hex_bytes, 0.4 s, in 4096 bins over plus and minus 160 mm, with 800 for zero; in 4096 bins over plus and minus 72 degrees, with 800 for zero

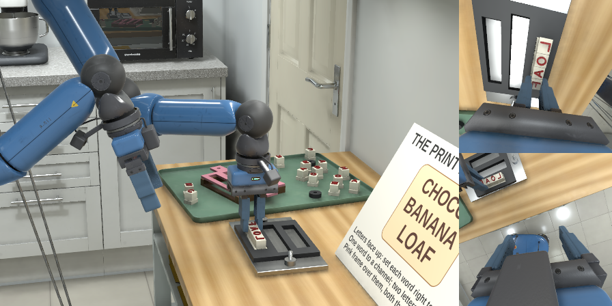R -136 484 1270, 34 94 2, 5 0 -100, 94. L 47 620 1448, -1 100 1, -98 -1 -22, 19. Base. Camera 661, 0 31 95, 100 0 0

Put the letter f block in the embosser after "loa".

8008008008008008000008017FC813800800800A3C800800800
